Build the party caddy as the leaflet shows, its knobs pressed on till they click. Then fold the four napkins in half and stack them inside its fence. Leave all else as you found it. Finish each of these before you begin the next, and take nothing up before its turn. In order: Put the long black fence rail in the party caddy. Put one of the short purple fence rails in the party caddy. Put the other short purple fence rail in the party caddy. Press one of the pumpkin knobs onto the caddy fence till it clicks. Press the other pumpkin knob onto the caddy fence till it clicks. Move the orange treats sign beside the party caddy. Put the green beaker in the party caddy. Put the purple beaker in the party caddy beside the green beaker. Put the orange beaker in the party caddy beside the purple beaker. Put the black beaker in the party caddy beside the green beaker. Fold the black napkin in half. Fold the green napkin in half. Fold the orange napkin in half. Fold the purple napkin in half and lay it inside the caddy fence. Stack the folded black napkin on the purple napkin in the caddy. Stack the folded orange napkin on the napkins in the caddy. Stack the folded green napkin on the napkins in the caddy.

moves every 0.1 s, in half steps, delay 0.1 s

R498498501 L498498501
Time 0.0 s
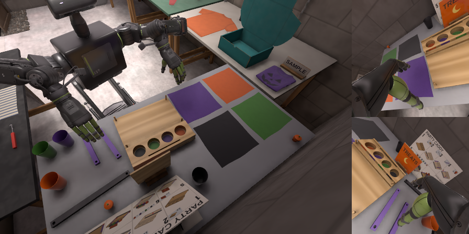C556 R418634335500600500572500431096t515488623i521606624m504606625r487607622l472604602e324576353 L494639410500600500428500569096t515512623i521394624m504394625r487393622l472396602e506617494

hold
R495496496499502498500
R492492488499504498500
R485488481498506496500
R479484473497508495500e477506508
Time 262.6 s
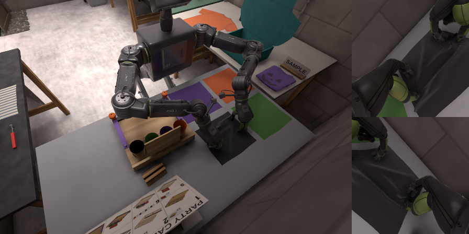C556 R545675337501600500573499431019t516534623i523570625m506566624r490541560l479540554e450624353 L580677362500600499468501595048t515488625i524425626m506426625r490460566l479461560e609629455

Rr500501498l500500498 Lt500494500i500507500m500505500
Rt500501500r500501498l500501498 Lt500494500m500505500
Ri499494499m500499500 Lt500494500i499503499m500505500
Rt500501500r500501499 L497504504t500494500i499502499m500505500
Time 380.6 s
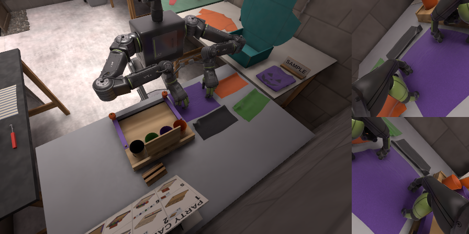C556 R508675399498600504568505427055t515512624i524581625m506583626r490541566l479539560e423628379 L546676420497600505475495597056t515488624i524418625m507416626r490460566l479461559e599642491

R494500510m500496500 L494500510
R495500512 L494500510m499503500
R496500509 L496498509
R497500506
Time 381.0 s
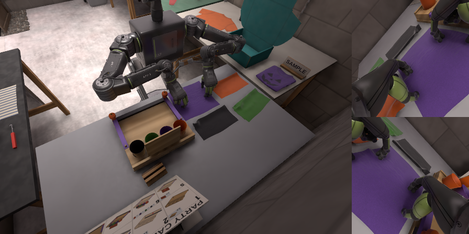C556 R507675401498600504568505427054t515512624i524581625m506582626r490541566l479539560e423628379 L545676422497600505476494597055t515488624i524418625m506418625r490460566l479461559e599642492

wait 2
Lm500502500
L499500503
R499500503499500498500m500497499 L499500503497500499500
Rt500503500i500498500 Lt501497500i500501500
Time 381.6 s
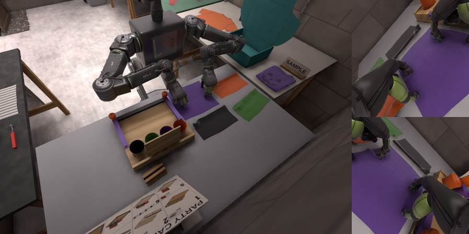C556 R507675401498600504568505427054t515512624i524581625m506581626r490541566l479539560e423628379 L545676422497600505476495597055t515488624i524418625m506418625r490460566l479461559e599642492

R498500501499500498500t500508500i500496500m500496499r500500498l500500499 L499502503497500499500t501492500i500504500m500504500r500500499l500500499
R498498501t500503500i500498500m500499500r499500500l500499500 Lt500497500i500501500m500502500r499500500l500500501
Rt500507500i500496500m500497500r500500498l500500499 Lt500494500i500504500m500505500r500500499l500500499
Rt500501500i500499500m500500501r500500501l500500501 Lt500499500i500501500m500501500r500500501l500500501
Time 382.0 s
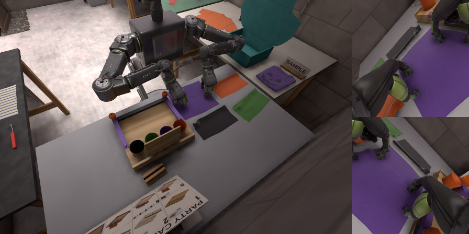C556 R506676401499600504568504427046t515517624i524579625m506578625r490541565l479539559e423629379 L545677422498600503476497597048t515483624i524420625m506419625r490460565l479461559e599642493

Rt500507499i500496500m500497500r500500499l500500499 Lt500494500i500504500m500504500r500500499l500500499
Rt500498500i500499500m500499500r500500501l500500501 Lt500499500i500501500m500501500r500500501l500500501
Rt500501500 Lt500495499i500503499m500504499r500500499l500500499
Rt500504500i500497500m500497500r500500499l500500499 Lt500501500i500503500m500505500r500500501l500500501
Rt500501500i500499500m500499500r500500501l501500500
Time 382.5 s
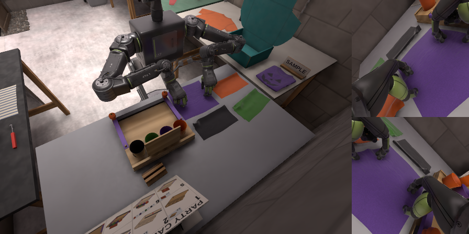C556 R506676401499600504568504427041t515520624i524576625m506576625r490540566l479539559e423629379 L545677422498600503476497597042t515479624i524424625m506420625r490460566l478461559e599642493

Rt500506499i499496499m500497499r500500499l500500499 Lm500504501
Rt500497500i500499500m500499500r500500501l500500501 Lt500499500m500501500
Ri500500501 Lt500492499i500503499m500504499r500500498l501500498
Rt500499501i500501501m500501501 Lt500498500i500503500m500506500r500499500l501500500
Rt500506500i500498500m500498500r500500499l500500499 Li500502500m500505500r500500501
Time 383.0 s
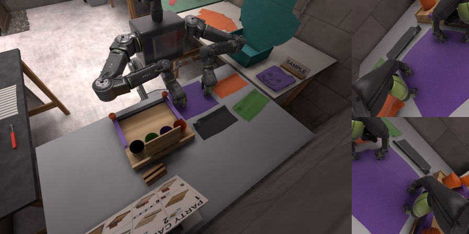C556 R506675401499600504568504427035t515523624i523573625m506574625r490540565l479539559e423629379 L545677422498600503476497597040t515479624i524426625m506422626r490460566l478461560e599642493

Rt500502500m500499500r499500500l501500500 Lm500505500r500500501
Rt500506499i500494499m500495499r500500499l500500499 Lt500498500i500501500m500502499
Rt500499500i500499500m500500501r500500501l500500501 Lt500493499i500503500m500503499r500500498l500500498
Rt500504500i500498500m500499500r500500499l500500499 Lt500498500m500505500r500500499l500500499
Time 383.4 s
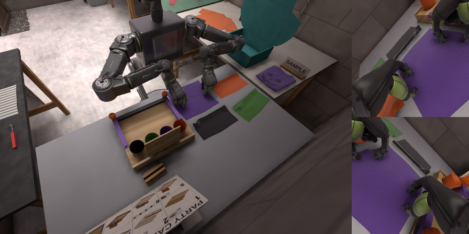C556 R506675401499600504568504427031t515525624i524571625m506572625r490540565l479539559e423629379 L545677422498600503476497597035t515477624i524429625m506425625r490460566l479461560e599642493

Rt500499501m500498501r500500501l500500501 Li500502500r500500501
Rt500503500i500498500m500497500r500500499l501500500 Lm500504500r500500501l500500501
Rt500499500i500501500m501500500r500500501 Lt500499500i500501500m500502500
Rt500498500i500500501m500499500 Lt501492499i500504499m500504499r500500498l500500499
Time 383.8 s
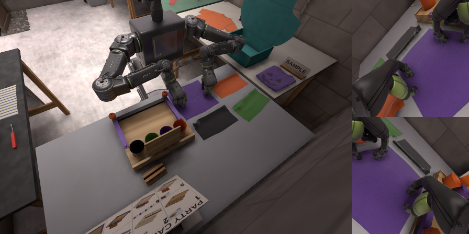C556 R506675401499600504568503427027t515527624i524568625m506569626r490540565l479539559e423629379 L545677422498600503476497597030t515475624i524431625m507427625r490460566l479461559e599642493

Rt500501500i500499500m500498500 Lt500498500i500503500m500505500r499500500l500500501
Rt500507499i500496499m500496499r500500499l500500499 Lr500500501l500500501
Rt500502500i500497500m500498500r499500500l499500500 Lm500505501r500500501l500500501
Rt500506499i500496500m500497499r500500499l500500499 Lt500499500m500502500
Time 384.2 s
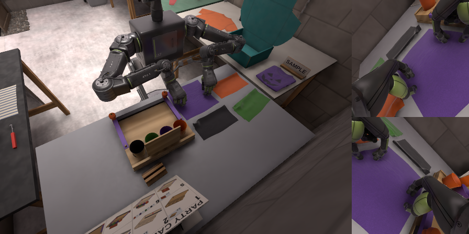C556 R506675401499600504568504427022t515530624i524567625m506567625r490540565l479539559e423629379 L545677422498600503476497597025t515472624i524434625m507430626r490460566l479461560e599642493

Rt500499500i500501500m499500500r500500501l500500501 Lt500493498i500503499m500504498r500500497l500500498
Rt500505499i500498499m500497499r500500499l501500500 Lt500499500i500501500m500503499r500500499l500500499
Rt500499500i500499500m500499500r500500501 Lt500496499i500503499m500505499r500500499
Rt500504499i500496499m500497499r500500499l500500499 L498498501t501493498i499504499m499506499r500500497l501499498
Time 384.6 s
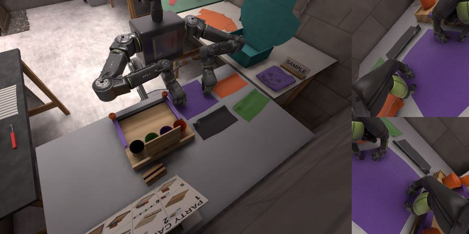C556 R506676401499600504568504427018t515532623i524565625m506565625r490540565l479539559e423629379 L545677422498600503476496597020t515469623i524436625m507432625r490460565l478461559e599642493

Rt501508498i499494499m500496499r500500497l500500497 Lt500501501i500501500m500504500r500500501l501500501
Rt501510497i499494498m500495498l501500497 Lt500502501m500499500
Rt499494502i500503501m500502501r500500502l500500501 Lt500497500i500501500m500501500r500499500l500500499
Rt499491503i501504502m500502502r500500502l500500502 Lt500501500i500499500m500500501r500500501l500500501
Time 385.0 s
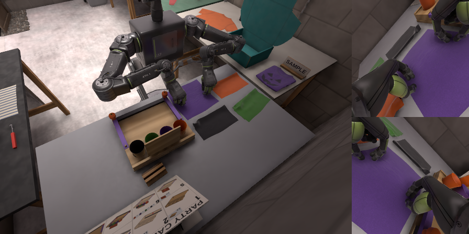C556 R506675401499600504568504427005t516540621i523559623m506561623r490540563l479539557e423629379 L544677423497600503476496597016t515468624i523438625m506435624r490460565l479461559e599642493

Rt499493502i501504501r500500503 Lt500496499i500501500m500503500r500500499l500500499
Rt500505499i500498500m500497500r500500499 Lt499503501i500498501m500499501r500500502l500500501
Rt500503500i500499500m500499500r500500501l500500501 Lt500497499i500501500m500501499r500500499
Rt500507499i500497500m500497499r500501499l501500499 Lt500502501i500501500m500502500r500500501l500500501
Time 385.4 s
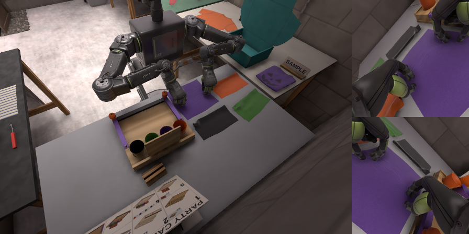C556 R506676401499600504568504427013t515534623i524562625m506562625r490540565l478539559e423629379 L544677422497600503476496597013t515466623i523438625m506437625r490460565l479461559e599642493

Rt500497501i500501500m500501500r500500501l501500501 Lt500498500
Rt500502499i500498499m500497499r500501500l501500500 Lt500494498i500503499m500504499r500500498l500500498
Rt500496501i500500501m500500501r500500501l500500501 Lt500502501i500501501m500501501r500500501l501500500
Ri500499501 Lt500499500i500501500m500501500r499500500
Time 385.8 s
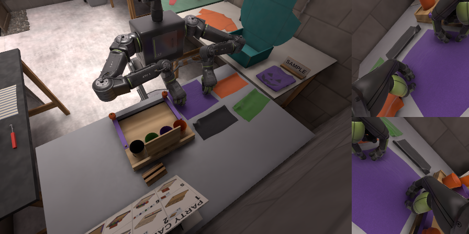C556 R506676401499600504568504427010t515536623i524561625m506560624r490540566l479539559e423629379 L544677422497600503476496597007t515462623i523440624m506440624r490460565l478461558e599642493

Rt500499500i500501500m500501500 Lt500502502i500501501m500501501r500500502l500500501
Rt500506499i500497499m500497499r500500499l500500499 Lt500498500i500501500m500502500r500499500
Rt500503499m500498499r500500499l501500500 Lt500501500r500500501
Rt500506498i499495499m500496499r500500498l500500499 Lt500496499i500502499m500502499r500500499
Rt501509497i499494498m500495498r500500497l501500497 Lt500501500i501501500m500500501r500501500
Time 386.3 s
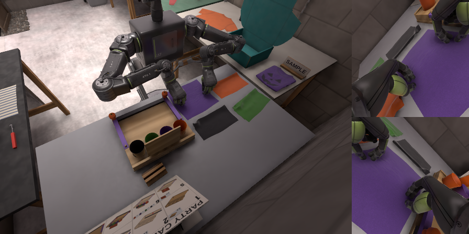C556 R506676401499600504568504427006t515537623i524559625m506559624r490540565l479539559e423629379 L544677422497600503476496597007t515464624i523441625m506442625r490459566l478461559e599642493

Rt501510497i499494498 Lt500501501m500500501
Rt501507498r500500497 Li500500501
Rt499491503i501505502m500504502r500500503l500500503 Lm500499500
Rt500494502i500503501m500502502r500500502l500500502 Lt500495500i500505500m500505500r500499500
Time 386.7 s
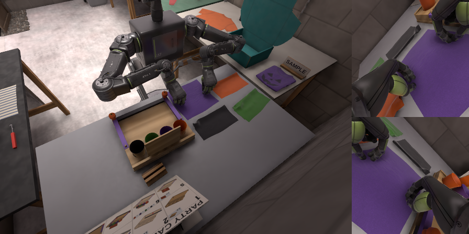C556 R506675401499600504568504427000t516545621i523554624m506555623r490540562l479539556e423629379 L544677422497600503476496597007t515464624i524442625m506442625r490460566l478461559e599642493

Rt499496503i501500502m500499502r500500503l500500503 Li500506500
Ri500497501l500500501 Lt500494500i500506500m500505500
Rt500502501i500496500m500496500 Lt500495500i500507499m500506500
Rt500503500i500495500 Lt500495500i500507499m500506500
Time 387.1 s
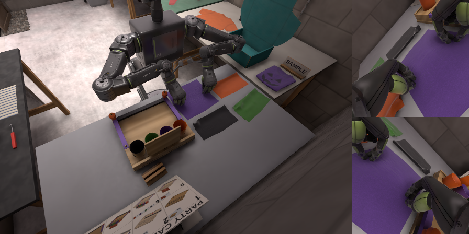C556 R506676401499600504568504427002t515539624i524556626m506555625r490540565l479539559e423629379 L545677422497600503476496597000t515460625i524446626m506447626r490460566l478461559e599642493

Rt501506498i500496499m500497499 Lt500495500i499506499m500506500
Rt501511496i499494498m500495498r500500497l500500498 Li499502499m500502498
Rt501514495i498493497m499493497l501500497 Lt500492497i498504498m499505497r500500499
Rt501509497i499495498m499495498r500500497 Lt501485495i498507497m499509496r500500497l501500498
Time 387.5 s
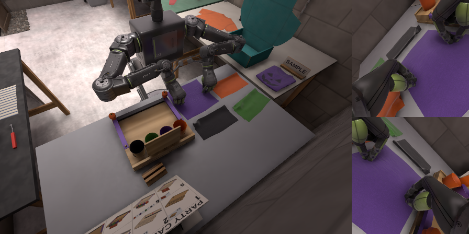C556 R506675401499600504568504427000t515543624i524552625m506552625r490540565l479539559e423629379 L545676422498600503476497597000t515459626i524450625m507450627r490460566l478461559e599642493

Rt500502500i500499500m500499500r500500497l501501497 Lt501482493i497510496m499511495
Rr500500497 Lr500500497l501500497
Ri499498499r500501498 Lr500500497
Rl500501499 Lr500500497l501500498
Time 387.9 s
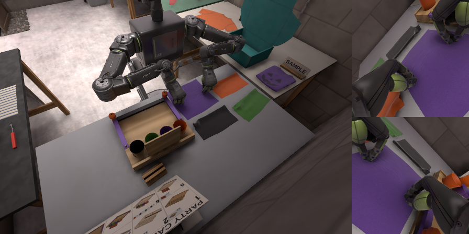C556 R506675401499600504568504427000t515543624i524552626m506551625r490540561l479540555e423629379 L545677422498600503476496597000t516457625i525452625m508451626r490460563l479461557e599642493

Rr499501500 Lr500500497l500500498
Lr500500497l500500498
Ll500500498
Lr500499497l500499498
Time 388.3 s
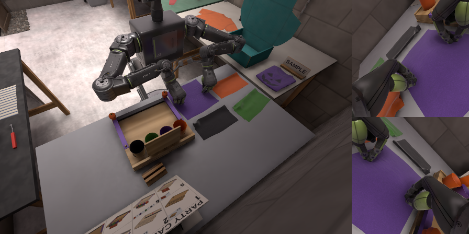C556 R506675401499600504568504427000t515543624i524552625m506552625r490541560l479541554e423629379 L545677422498600503476496597000t516457625i525452625m508451626r490460559l479461554e599642493

Rl500499501 Ll500499498
hold
Lr499499499l500499499
Ll500499499
Lr500498499l500499499
Lr500498499
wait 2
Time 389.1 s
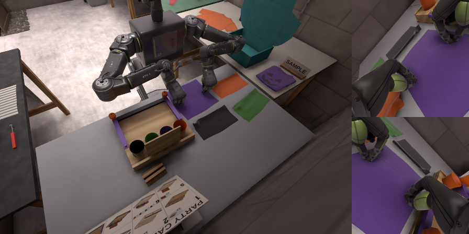C556 R506675401499600504568504427000t515543624i524552625m506552625r490541560l478540555e423629379 L545677422498600503476496597000t516457625i525452625m508451626r490457556l478458551e599642493

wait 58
R498492501 L498494501
R498486501i500498500 L498490501t501483494i496507497m497509496
R500484500t500491501i501510502m500510502r500500501l501500501 L500488500t499498499i500495501m499497499r500501502l500501501
R501488502t499468503i502529503m501529503r500500502l500500502 L501488502t499527502i502472504m500471502r500502506l501502505
R501492502t500454500i501538501m501540501r500500504 L499492503499498498500t500542501i501455501m501454500r500504507
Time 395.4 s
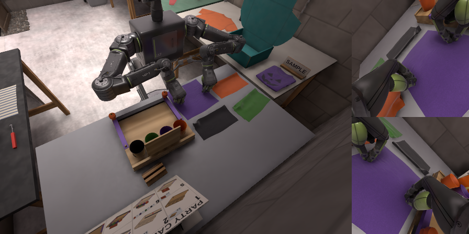C556 R506673401499600504568503427000t515542624i524553626m506553625r490541561l478540555e423628379 L544675422497600503476496597000t515457625i524450625m507451626r490457556l478459551e599642492

Rt500461498i500535498m500537498l500500502 Lt500545499i500463500m499462500r500502507l501501507
R499498498497498499500t500478497i498522497m499522497 L498498501500498500500i497475497m498475497
Rr500500502l500500502 Lr500499503
L498498501500498500500m500495499
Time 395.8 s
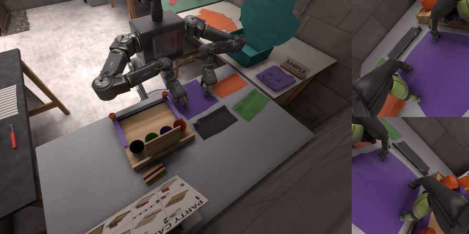C556 R507673401499600503569503427084t515497625i525595626m507597626r490541564l478540558e423627379 L544675423498600503474497597080t515501626i525406627m507406626r490460564l479461558e599641492

R501498502500498500500r500499501l501500501 L499498503499498498500r500500501
R500498500 L499498503
R500498500l501499500 L499498503497498499500
R500498500
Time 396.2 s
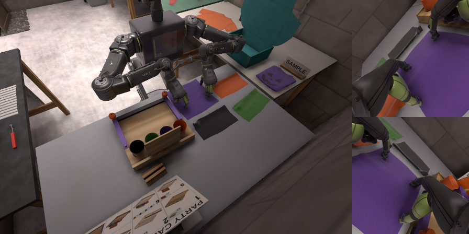C556 R507673400499600503569503428090t515494624i524599626m506599625r490540566l479540559e423627379 L544675423498600503473497596089t515505625i524401626m506401625r490460566l479461559e599641491

R500498500497498499500 L499498503500498500500
R500498500
R500498500500498500500 L498498501500498500500
R502498499500498500500 L498498501499498498500
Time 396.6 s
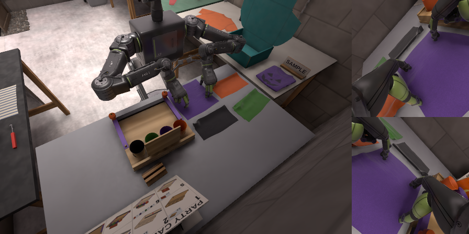C556 R507673400499600502570502429090t515494624i524599626m506599625r490540566l479539559e423627379 L544675423498600502472497596089t515506625i524401626m506401625r490460566l479461559e599642491

hold
L499498503
R501498502500498500500 L499498503500498500500
hold
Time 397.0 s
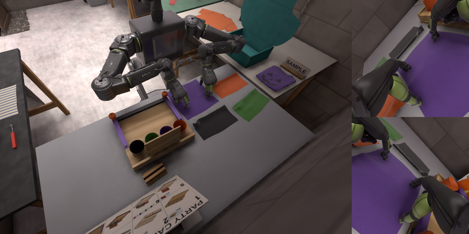C556 R507673400499600502571502429090t515494624i524599626m506599625r490540566l479539559e422627379 L544675423499600502471498596089t515506625i524401626m506401625r490460566l479461559e599642491

R500498500497498499500 L499498503497498499500
L499498503
R500500500 L499500503500498500500
R500498500500498500500 L498498501500498500500
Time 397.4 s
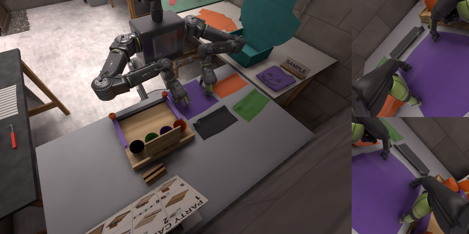C556 R508673400500600501572501430090t515494624i524599626m506599625r490540566l479539559e422627379 L544675423499600501470499595089t515506625i524401626m506401625r490460566l479461559e598642491

R502498499 L498498501499498498500
L499498503499498498500
R500498500499498498500
L499498503500498500500
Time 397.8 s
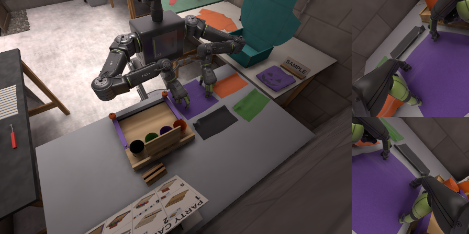C556 R508673399500600501572501431090t515494624i524599626m506599625r490540566l479539559e422627379 L544675423500600501468499595089t515506625i524401626m506401625r490460566l479461559e598642490

R500498500498498501500
L496498502499498498500
R500498500
R500498500
